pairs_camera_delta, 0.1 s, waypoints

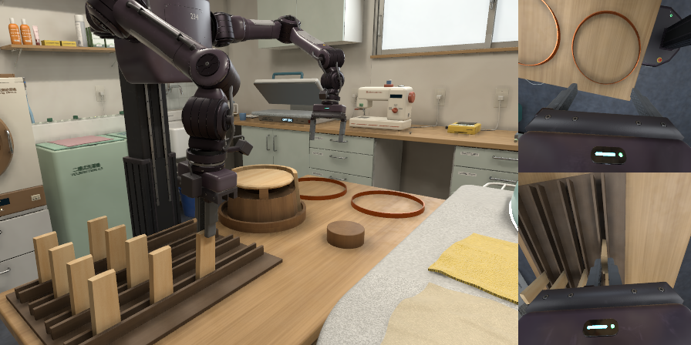R -99 104 678, -5 94 33, 75 25 -61, 11. L 245 -126 1328, -9 99 9, -84 -12 53, 100. Base. Camera 401, -3 -97 -26

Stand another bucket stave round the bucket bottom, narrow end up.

R: position x=+0 y=-22 z=-5 rotation rx=-0.4 ry=-0.1 rz=+0.5 grip=-11 | L: position x=+0 y=+0 z=+0 rotation rx=-0.4 ry=+0.3 rz=-0.7 | base forward=+0 left=+0 turn_left=+0.0
